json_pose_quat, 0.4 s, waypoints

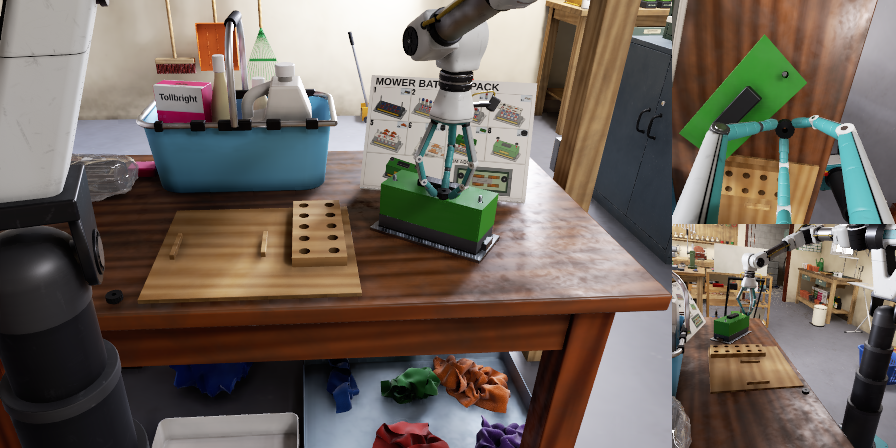R 333 -661 148, 0 0 -100, -81 59 0, 24, tips 0 -17 199, 17 10 199, -16 9 199. Base. Camera -524 -159 596, 84 -27 -47, -31 -95 0
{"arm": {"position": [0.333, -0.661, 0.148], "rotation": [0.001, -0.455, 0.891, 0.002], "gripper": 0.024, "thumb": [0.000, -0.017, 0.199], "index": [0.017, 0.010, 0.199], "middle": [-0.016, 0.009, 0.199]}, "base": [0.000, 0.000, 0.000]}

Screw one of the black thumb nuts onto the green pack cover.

{"arm": {"position": [0.326, -0.728, 0.156], "rotation": [-0.003, -0.513, 0.858, 0.000], "gripper": 0.009, "thumb": [0.000, -0.004, 0.195], "index": [-0.001, -0.001, 0.192], "middle": [0.002, 0.000, 0.192]}}
